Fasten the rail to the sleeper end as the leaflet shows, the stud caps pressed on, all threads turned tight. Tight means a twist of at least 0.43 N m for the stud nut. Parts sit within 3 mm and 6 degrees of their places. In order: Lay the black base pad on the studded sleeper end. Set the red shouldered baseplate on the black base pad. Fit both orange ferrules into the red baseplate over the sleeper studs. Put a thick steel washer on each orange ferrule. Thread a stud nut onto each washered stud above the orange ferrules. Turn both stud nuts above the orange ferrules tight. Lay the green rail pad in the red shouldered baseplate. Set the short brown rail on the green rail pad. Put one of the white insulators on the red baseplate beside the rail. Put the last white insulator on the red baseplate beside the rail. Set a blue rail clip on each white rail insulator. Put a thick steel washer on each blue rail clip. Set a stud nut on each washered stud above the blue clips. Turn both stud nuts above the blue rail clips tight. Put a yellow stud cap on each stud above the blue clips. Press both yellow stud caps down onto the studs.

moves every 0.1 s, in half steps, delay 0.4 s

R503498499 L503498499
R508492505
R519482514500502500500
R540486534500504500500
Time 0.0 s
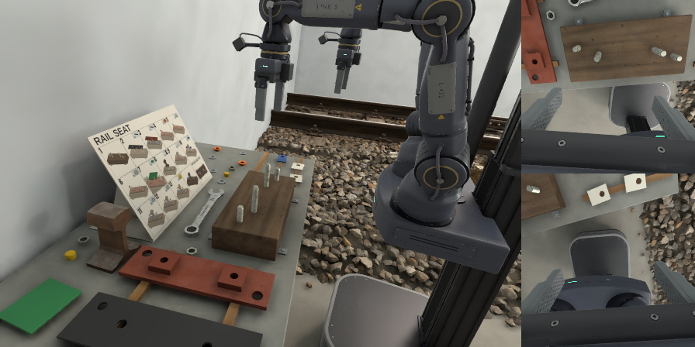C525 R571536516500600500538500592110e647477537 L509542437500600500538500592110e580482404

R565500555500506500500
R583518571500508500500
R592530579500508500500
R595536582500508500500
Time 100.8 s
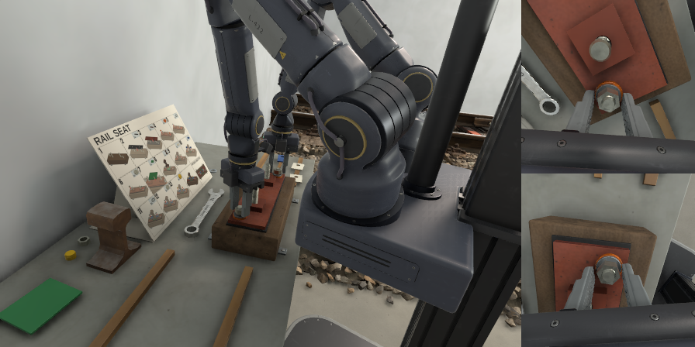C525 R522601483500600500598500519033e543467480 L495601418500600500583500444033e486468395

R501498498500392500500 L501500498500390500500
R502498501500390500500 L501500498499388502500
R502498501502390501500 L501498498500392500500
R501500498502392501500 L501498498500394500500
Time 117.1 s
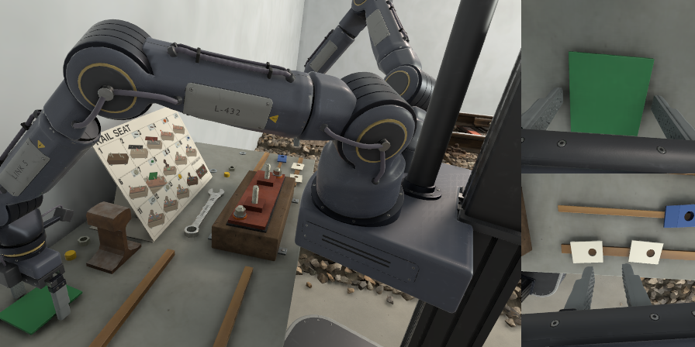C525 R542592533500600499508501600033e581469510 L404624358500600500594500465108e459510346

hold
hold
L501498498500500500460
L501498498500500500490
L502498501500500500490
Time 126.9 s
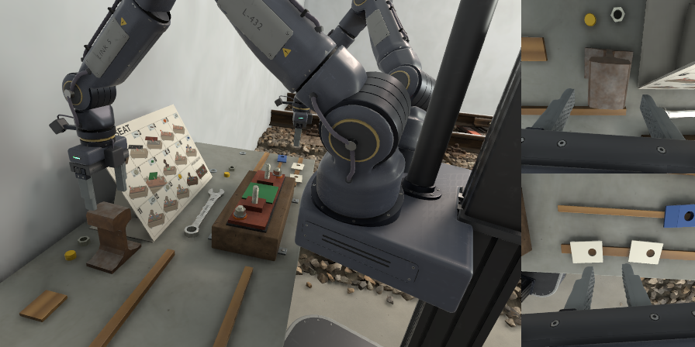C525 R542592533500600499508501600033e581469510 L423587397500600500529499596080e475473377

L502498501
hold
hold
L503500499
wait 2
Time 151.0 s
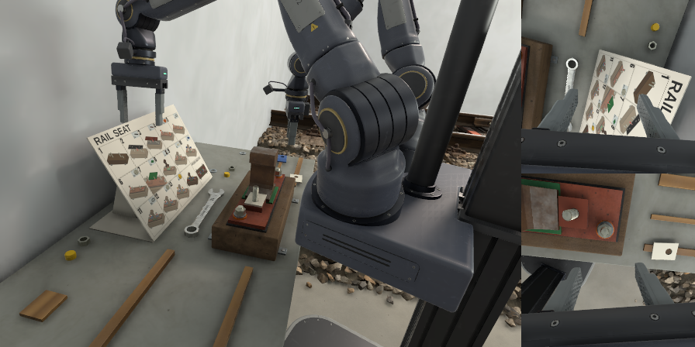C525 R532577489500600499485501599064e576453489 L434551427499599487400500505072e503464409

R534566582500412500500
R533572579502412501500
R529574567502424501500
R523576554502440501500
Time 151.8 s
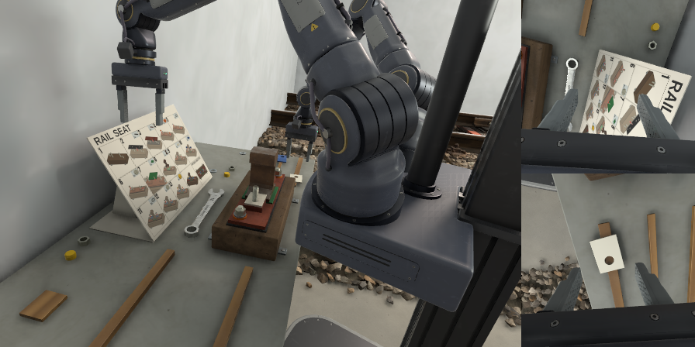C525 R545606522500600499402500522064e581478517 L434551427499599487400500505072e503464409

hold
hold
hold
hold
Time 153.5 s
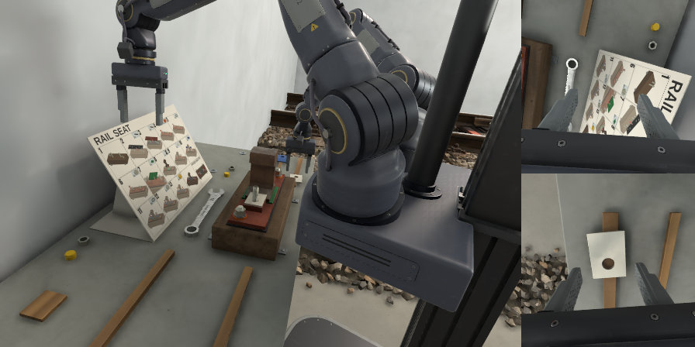C525 R545619524500600500401500513064e577488521 L434551427499599487400500505072e503464409

Re499506502
hold
R501498498502500501460
R501498498502500501460
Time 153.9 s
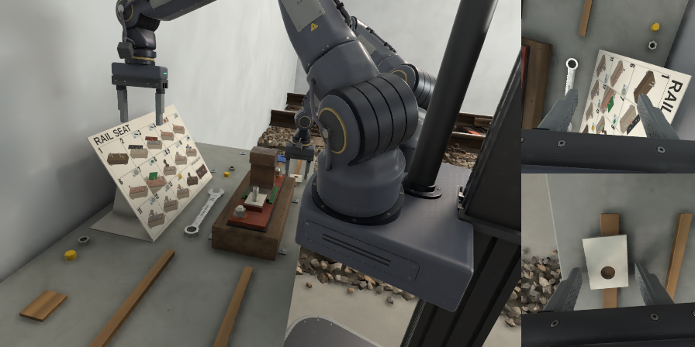C525 R545624524500600499401500514064e575493522 L434551427499599487400500505072e503464409

R501498498500500500460
hold
R501498498500500500460
R501498498500500500490
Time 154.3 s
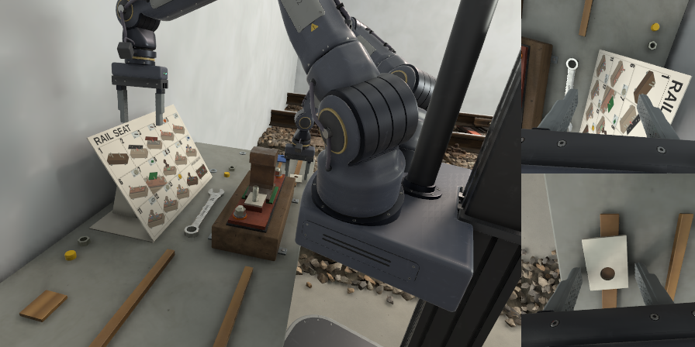C525 R545624524499600500401499514064e575492522 L434551427499599487400500505072e503464409

R501498498500500500490
R501498498500500500490
hold
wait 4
R501484498
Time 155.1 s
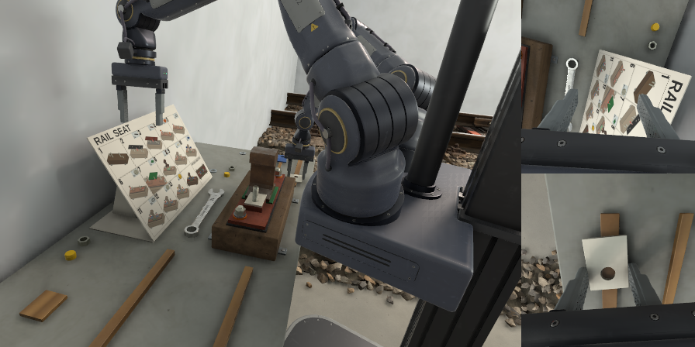C525 R545624524500600500401500513047e575493522 L434551427499599487400500505072e503464409

R499468497
R499456494
R496448488
R486430473
R475412454500502500500
R463410435501504498500
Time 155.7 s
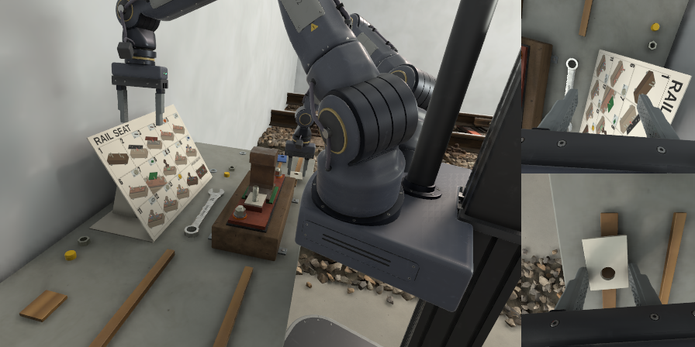C525 R545619524499600500401499513047e577488521 L434551427499599487400500505072e503464409

R454414419501504498500
R447418411500504500500
R448420409500504500500
R447420408498504499500
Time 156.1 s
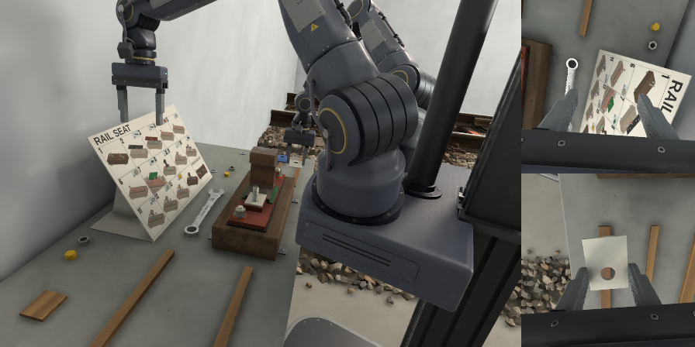C525 R540602515500600500401499515047e578475514 L434551427499599487400500505072e503464409

R447420408498504499500
R447422411499504502500
R449424412499504502500
R453436417500504500500
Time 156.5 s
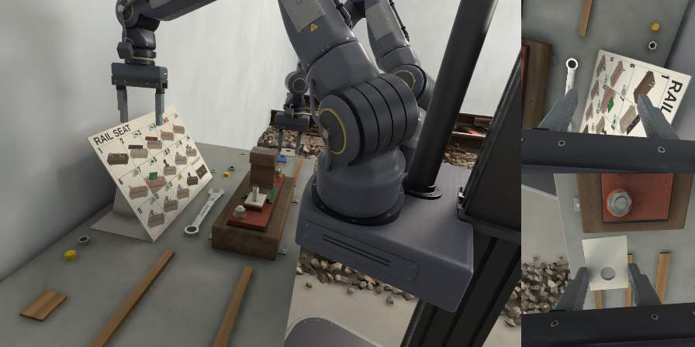C525 R528585496500600501402500518047e575463502 L434551427499599487400500505072e503464409

R460452428498504499500
R472480450
R483502471
R494510487
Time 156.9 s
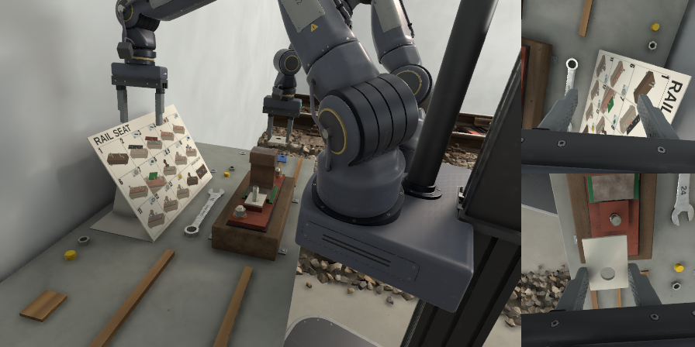C525 R518569478500600501402500521047e573456493 L434551427499599487400500505072e503464409

hold
hold
hold
hold
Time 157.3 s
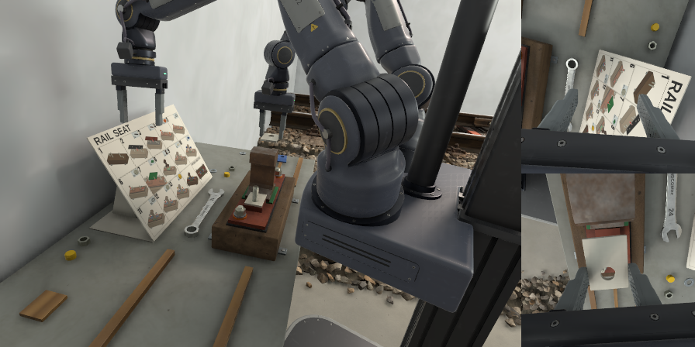C525 R513568471500600500402500522047e568457491 L434551427499599487400500505072e503464409

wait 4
R502518501e486512510
R502540501502502501500e473522514
R500562500e458530511
R501574498
R503570499
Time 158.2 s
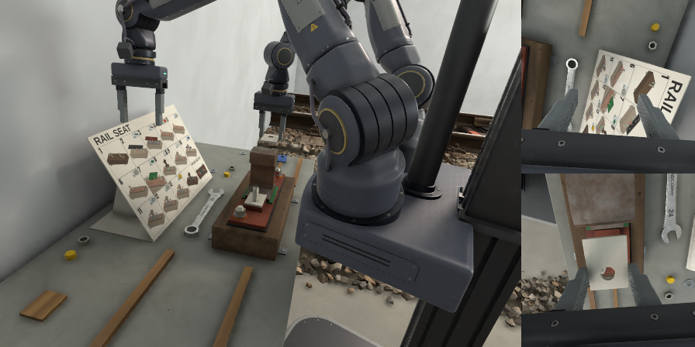C525 R513568471500600500402500522047e567458492 L434551427499599487400500505072e503464409

R503554499
R501538498
R501526498
R500528500
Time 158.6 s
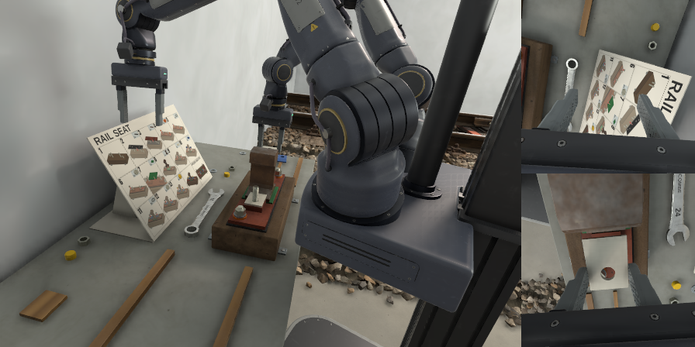C525 R513582471500600500403500523047e558464494 L434551427499599487400500505072e503464409

R500532500
R501540498
R503540499
R503536499
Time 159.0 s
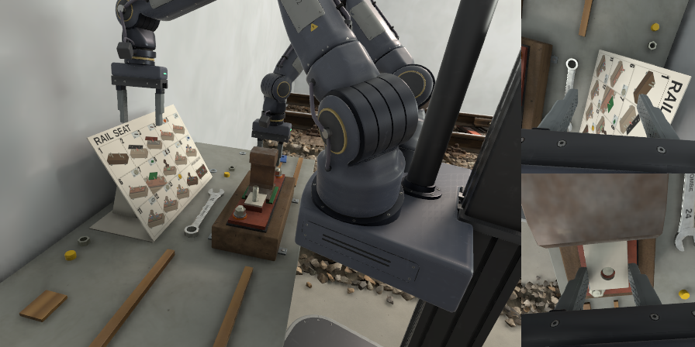C525 R513590471500600500403500523047e553468494 L434551427499599487400500505072e503464409

R501524498
R501512498
hold
hold
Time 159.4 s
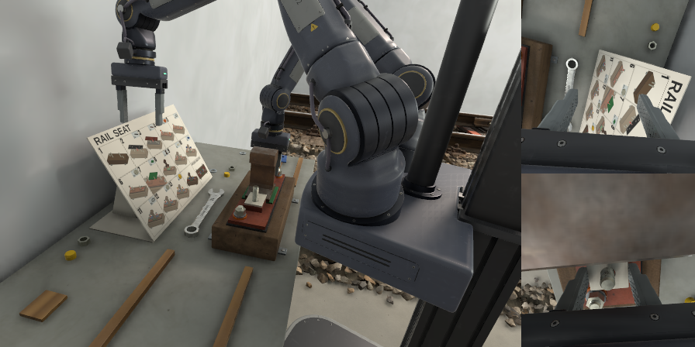C525 R513599471500600500403500522047e546473493 L434551427499599487400500505072e503464409

hold
hold
hold
hold
R501498498500500500511
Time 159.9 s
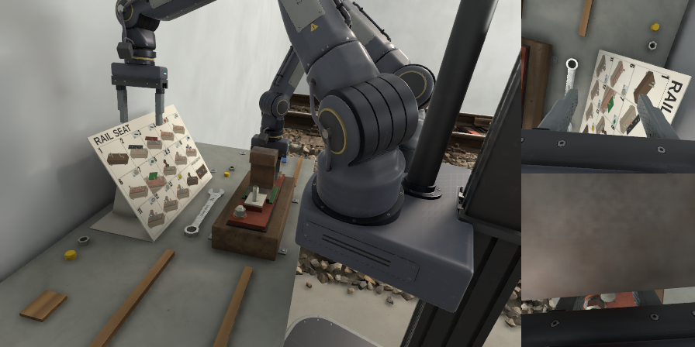C525 R513601471500600500403500523047e545474493 L434551427499599487400500505072e503464409

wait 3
R503492499
R502472501
R500450500
R501436498
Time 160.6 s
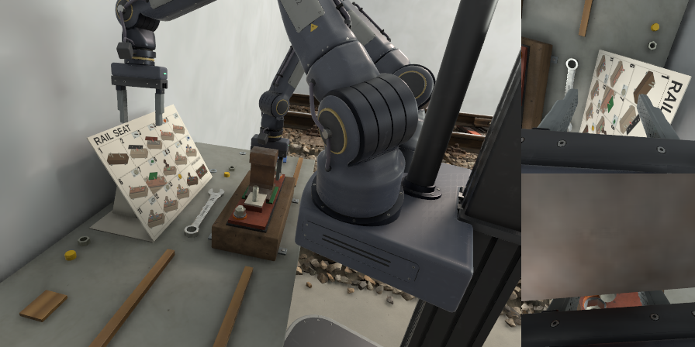C525 R513601471500600500403500523058e545474493 L434551427499599487400500505072e503464409

R503434499500500500497
R503446499
R501460510500496500500
R499466532500488500500
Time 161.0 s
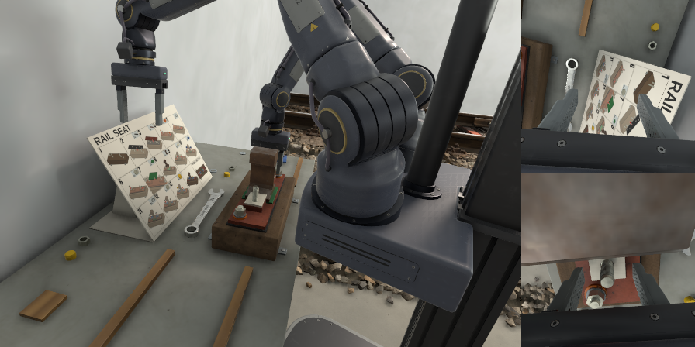C525 R513592471500600500403500523058e552469494 L434551427499599487400500505072e503464409

R498470546500482500500
R500484542500482500500
R499494539500484500500
R498500546500482500500
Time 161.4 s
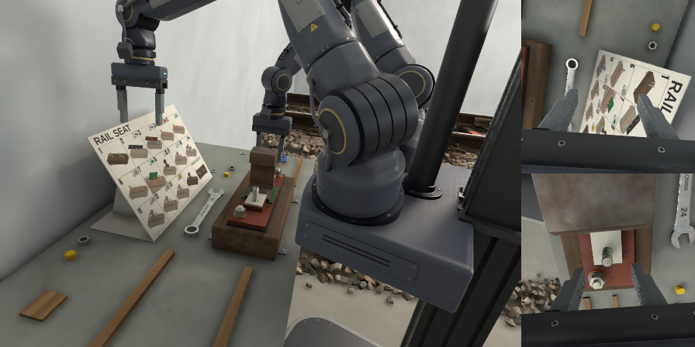C525 R513582474500600500402500519055e560464495 L434551427499599487400500505072e503464409

R497508547500482500500
R499518535500486500500
R500520519502492501500
R500512507
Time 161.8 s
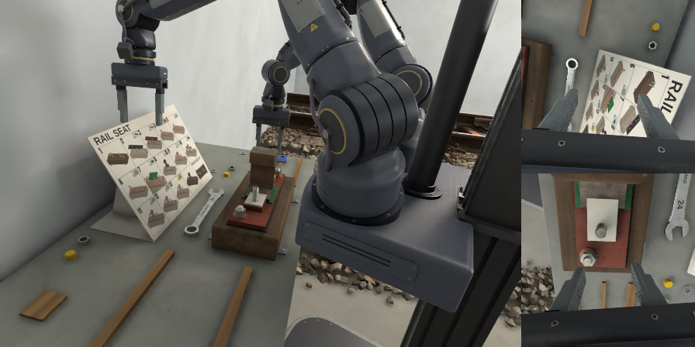C525 R512580484500600500400500506055e565465500 L434551427499599487400500505072e503464409

R500502500
hold
hold
B501499500
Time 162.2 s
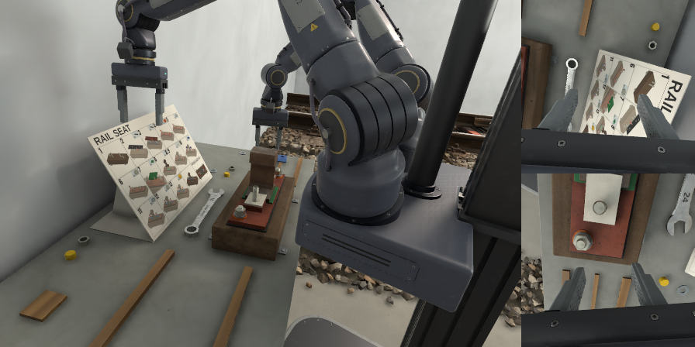C525 R512584489500600500400500498055e565468503 L434551427499599487400500505072e503464409

B503493498
B507483495
B512473492
B517464489
B520455486
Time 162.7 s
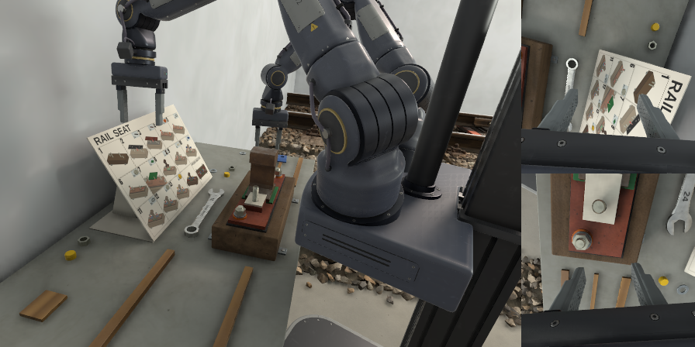C525 R512584490500600501400500499055e565468504 L434551428499599487400500505072e503464410

B523448485
B525443483
B526441482
B528437481
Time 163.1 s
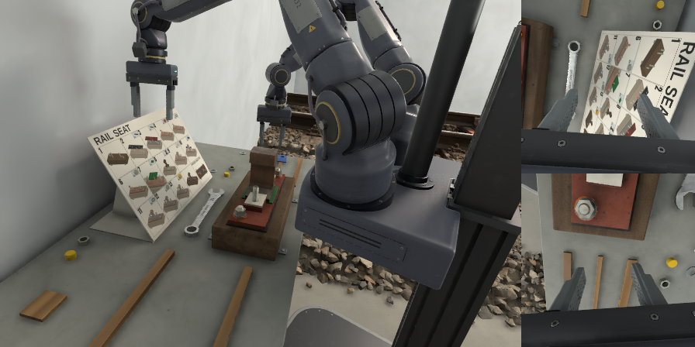C525 R517584508500600501400500502055e571468520 L437551448499599487400500508072e506464428

B527438482
B527438481
B526440482
B525445483
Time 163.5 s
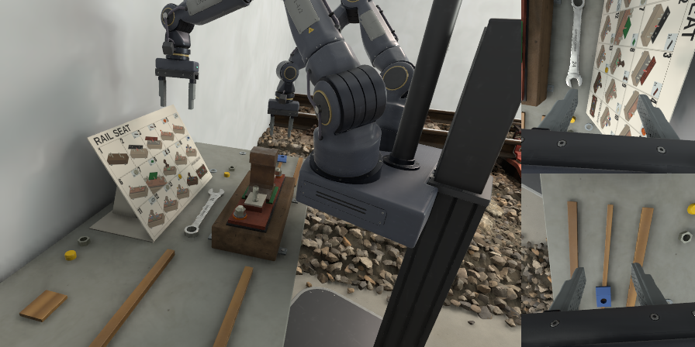C525 R528584538500600500400500507055e582468547 L445551483498599487401500513072e512464459

B521452486
B518460488
B514468490
B510478493
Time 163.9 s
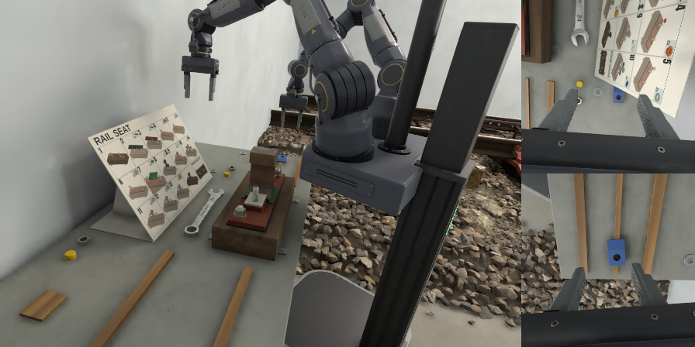C525 R541584568499600500401499512055e594468574 L455551517497599487402500518072e520464489

B505489497
hold
L500500496
hold
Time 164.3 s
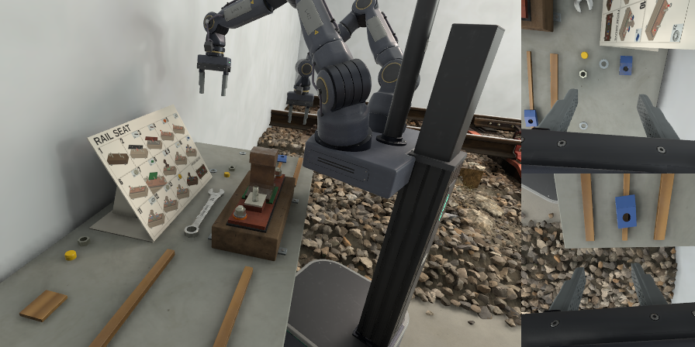C525 R548584584499600500401499515055e602468588 L461551536497599487402500521072e526464506

hold
hold
hold
hold
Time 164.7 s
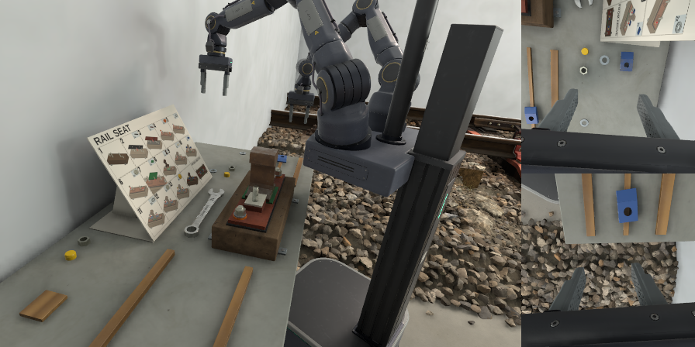C525 R548584585500600501401499515055e602468589 L461551536497599487402500521072e526464507

R492500490 L495504497
R483504482500498500500 L488516497500498500500
R474522474 L476544497
R470540469500496500500 L469570497499496502500
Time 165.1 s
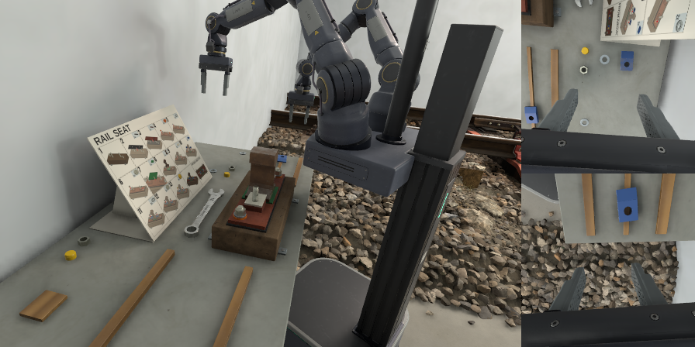C525 R548584585500600500401500515055e602468589 L461551537497599487402500521072e526464507

R472540473 L462596497497496501500
R479536480500498500500 L459614498497496501500
R478544479500498500500 L460622496500496500500
R475558472 L464622497500496500500
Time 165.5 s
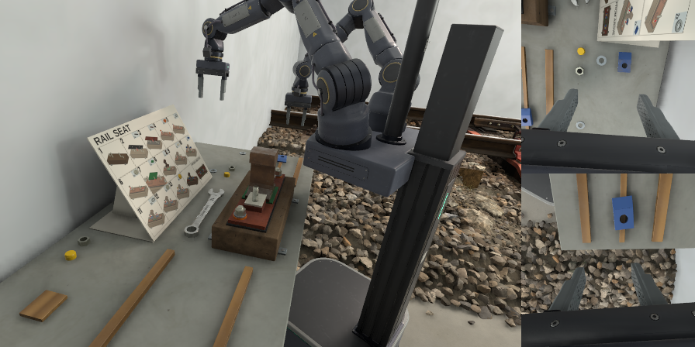C525 R543588580500600500401500514055e595471589 L456560536497599486402500520072e521469510

R475574472500498500500 L473624498499496502500
R477582476500498500500 L480628497
R487566487 L489612498
R495546492 L497598498502500501484
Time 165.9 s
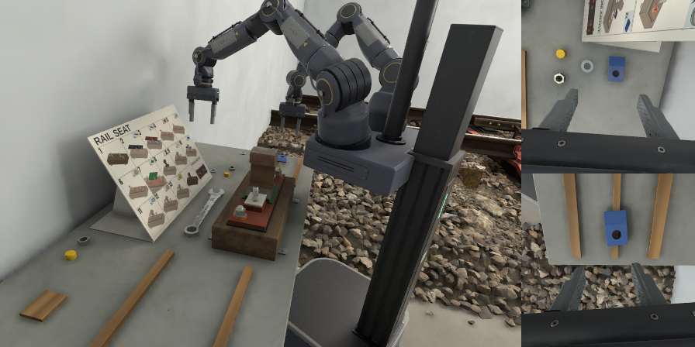C525 R538598576500600500401500512055e585478589 L448585536498599485401501516072e510487516

R499522497 L502570501
L503546499
L501520498
hold
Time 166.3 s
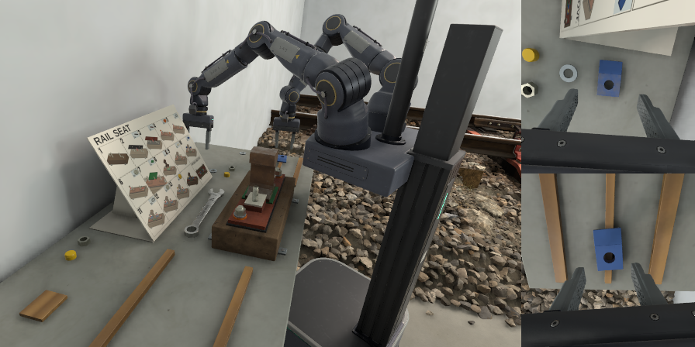C525 R535613573500600500401500511055e575489588 L445609536498599484401500515072e504505518

hold
hold
hold
hold
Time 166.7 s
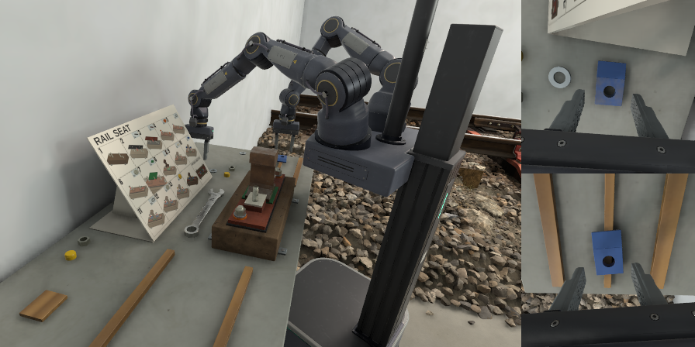C525 R535614573500600500401500511055e574489588 L445616536498599485401500515056e503509518

R501512498 L500512500
R501528498 L498526499
R500536500 L498536499
R500536500499498502500 L498536499
R500528500 L502528501
R501520498 L503520499
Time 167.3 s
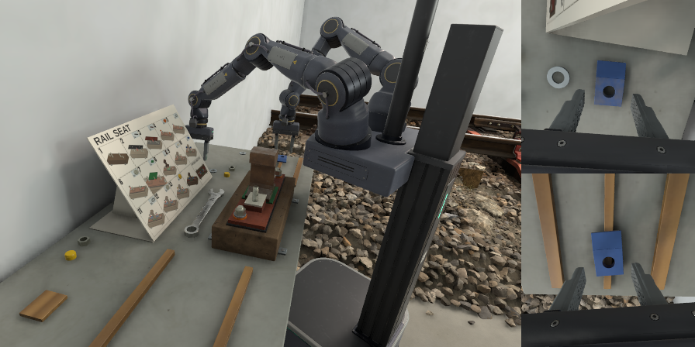C525 R535617572500600500401500511055e573491588 L445619536497599484401500516056e502512518

R501510498 L501510498
hold
hold
R503498499500500500460 L501500498500502500460
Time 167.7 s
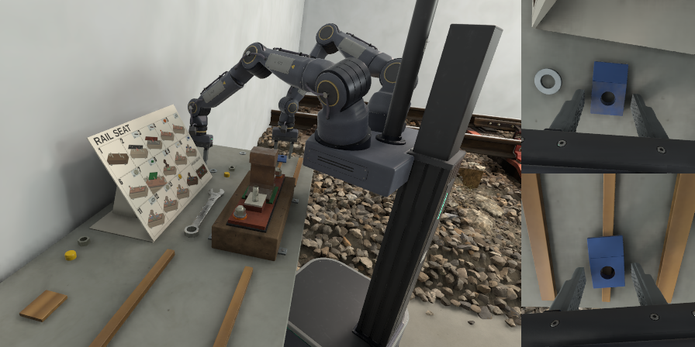C525 R534623573500600499401500510055e571496588 L444625536497599485401500515056e501518518

R503498499500500500460 L501500498500500500460
R501498498500500500460 L503500499500500500460
hold
R501500498500500500460 L501500498500500500460
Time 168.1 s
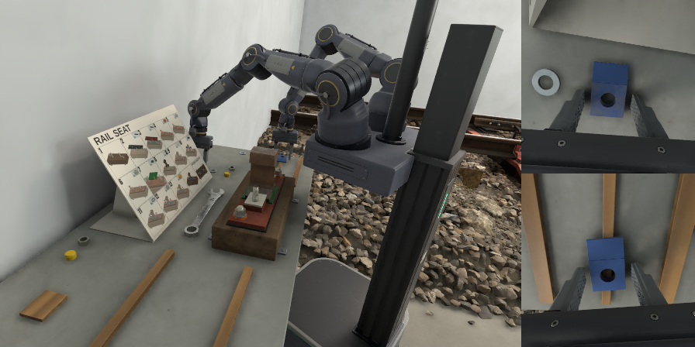C525 R534624573500600499401500510055e570497588 L444625536498599485401500516056e501518518

L501500498500500500490
L501500498500500500490
L501500498500500500490
hold
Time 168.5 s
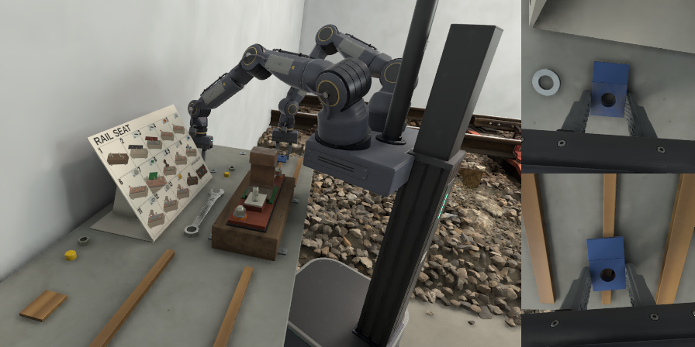C525 R534624573500600499401500510040e570497588 L444625536498599485401500516040e501518518

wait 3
R500478500 L501486498
R500454500 L501470498
R501430498 L503454499500502500500
R504420498 L507446500500508500500
R503430499 L513434501500520500500
R503454499 L518428504499530502500
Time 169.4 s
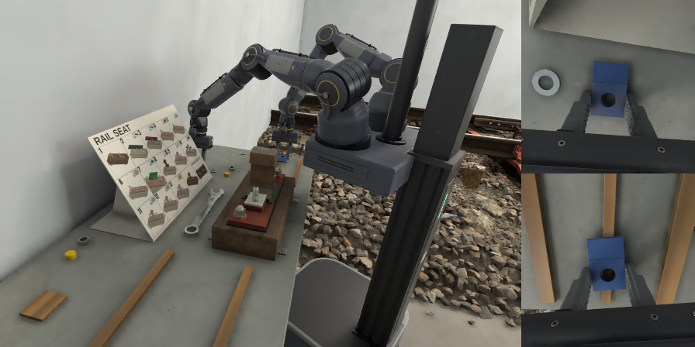C525 R534621573500600499401500510040e572493588 L444624536498599485401500516040e501516518

R501478498 L520440505500530500500
L517456503500528500500
R501498498 L516468501498526499500
L517466499498530499500
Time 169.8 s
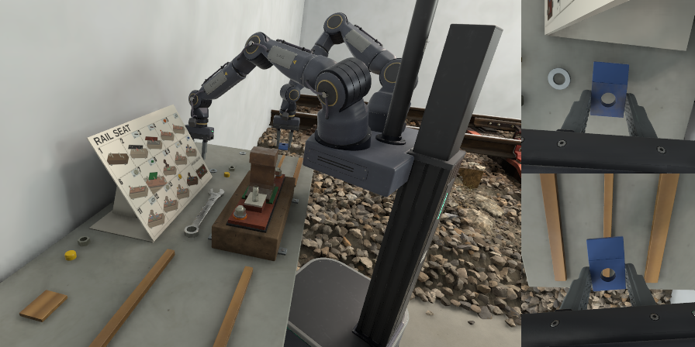C525 R534607573500600499401500510040e579484588 L446612537496599485403500525040e505503518

L524454491500540500500
L530440479500554500500
L538428462500570500500
L541420445500580500500
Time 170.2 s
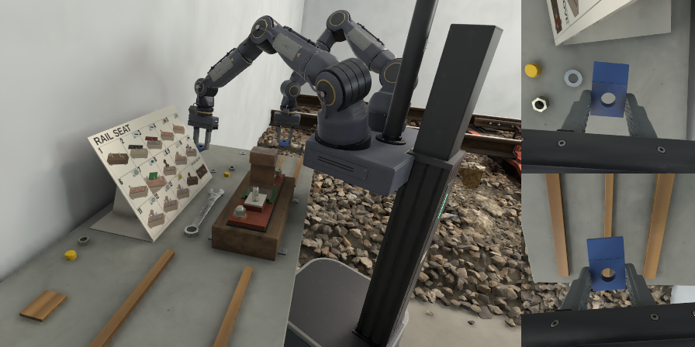C525 R534605573500600499401500510040e579483588 L450604537493599486411500545040e508494518

L544416433500584500500
L544420429498584499500
L544422426498584499500
L541428431498578499500
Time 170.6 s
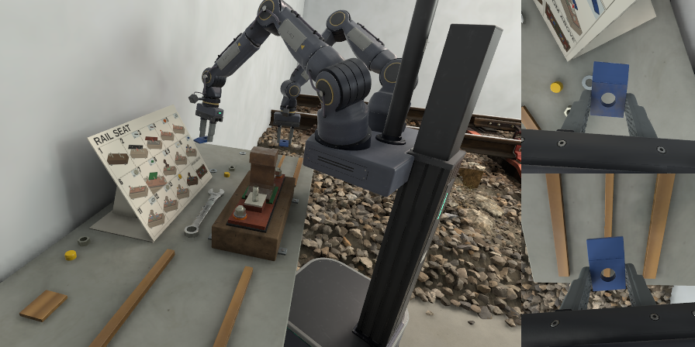C525 R534605573500600499401500510040e579483588 L456591532487599491439500579040e513474508

L536442438498570499500
L530462448498558499500
L521488466498538499500
L513504480500522500500
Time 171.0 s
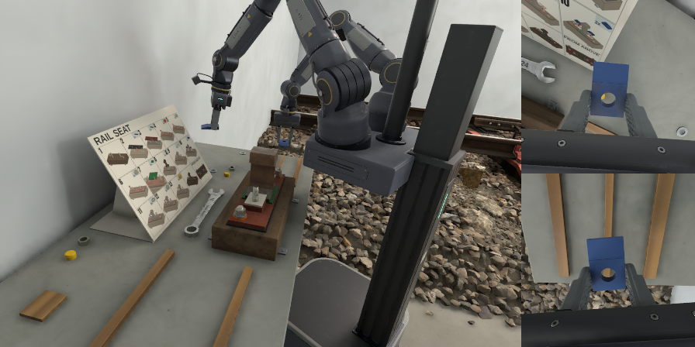C525 R534605573500600499401500510040e579483588 L465574517484599500496500600040e517454485

L507508493500510500500
L503502495
hold
hold
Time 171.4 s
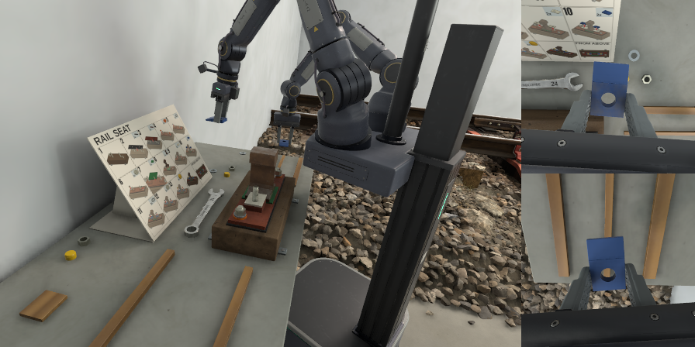C525 R534605572500600499401500510040e579483588 L471568508485599505533500595040e518450473

B500500501
B499502509
B498506524
B496511542
L499498494502500501500 B495514556
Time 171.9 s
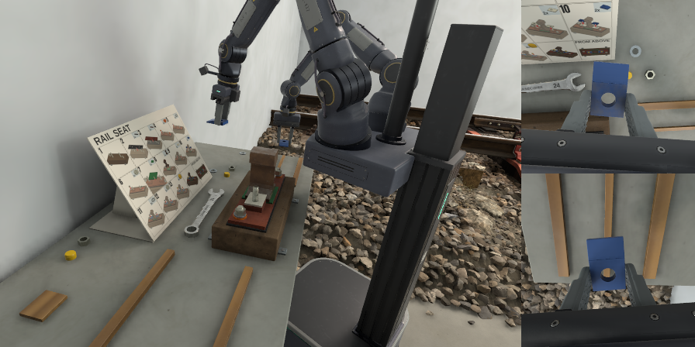C525 R534605573500600499401500510040e579483588 L471569507486599505535500594040e517450473

B494516564
B493517568
B493516564
B494513556
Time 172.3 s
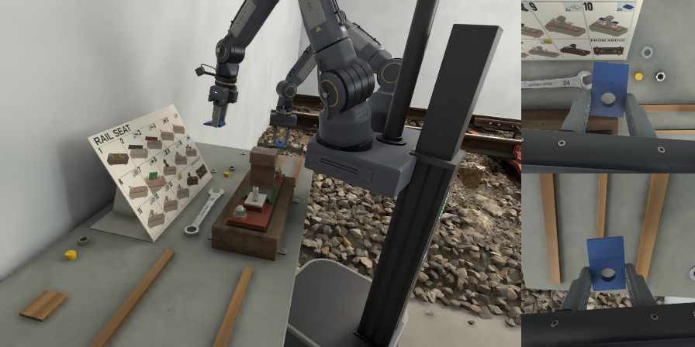C525 R526605564500600499400500502040e566483581 L468569493485599504527501596040e517450460

B496510543
R502498504 B498507527
hold
hold
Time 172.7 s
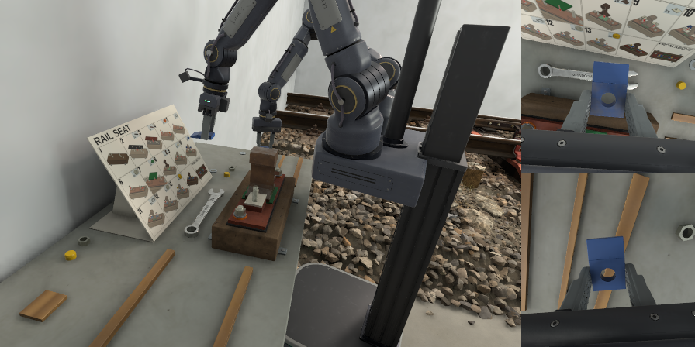C525 R509605540500600499402500482040e546483566 L466569459484599501508500600040e521450437

hold
hold
hold
R502480497 L507482497500506500500
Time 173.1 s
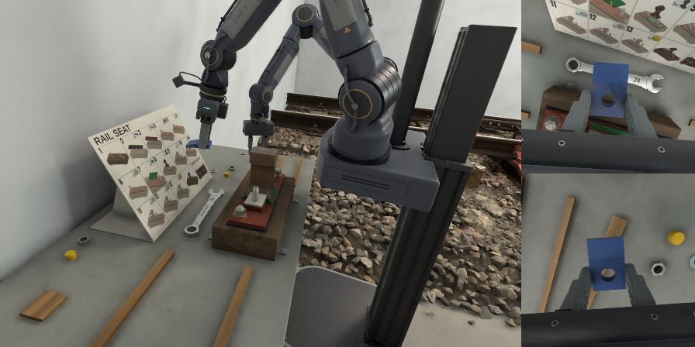C525 R504605532500600500403500476040e541483562 L466569448484599500501500600040e522450432

R504462490500502500500 L515468495500518500500
R507442469500506500500 L529464487500536500500
R511432448500512500500 L543468480500556500500
R511428425500516500500 L555474473500572500500
